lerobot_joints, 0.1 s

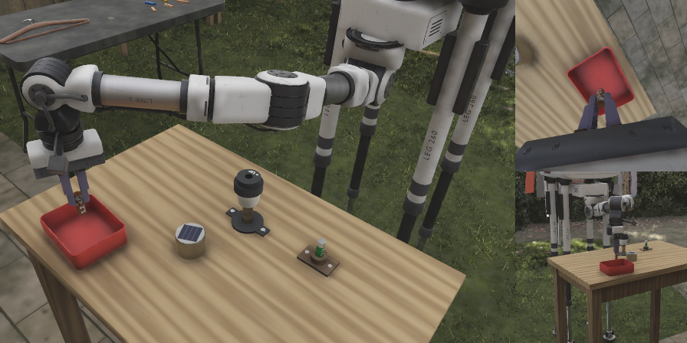R joints -9 104 93 52 77 95 -114, 878 -205 107, 1 -2 -100, 95 -33 2, 13. Torso joints 572. Base. Camera 1115 430 637, -60 -52 -61, -67 74 4
{"j1.pos": -8.8, "j2.pos": 103.7, "j3.pos": 93.2, "j4.pos": 51.8, "j5.pos": 77.0, "j6.pos": 94.8, "j7.pos": -114.3, "grip.pos": 12, "t1.pos": 571.9, "forward.pos": 0.0, "left.pos": 0.0, "turn_left.pos": 0.0}

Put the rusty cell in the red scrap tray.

{"j1.pos": -9.0, "j2.pos": 103.1, "j3.pos": 93.5, "j4.pos": 52.3, "j5.pos": 77.3, "j6.pos": 94.2, "j7.pos": -114.4, "grip.pos": 0, "t1.pos": 571.9, "forward.pos": -0.1, "left.pos": 0.1, "turn_left.pos": 0.0}
